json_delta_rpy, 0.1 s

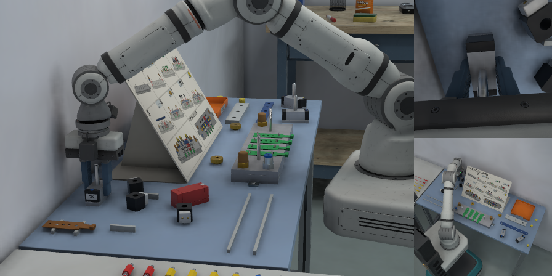R 596 391 25, 0 0 -100, -98 -21 0, 30. Camera -178 1516 566, 40 -86 -31, -91 -41 -2

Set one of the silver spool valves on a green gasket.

{"arm": {"position": {"x": 0.4, "y": 0.0, "z": 1.1}, "grip": 0.00}}
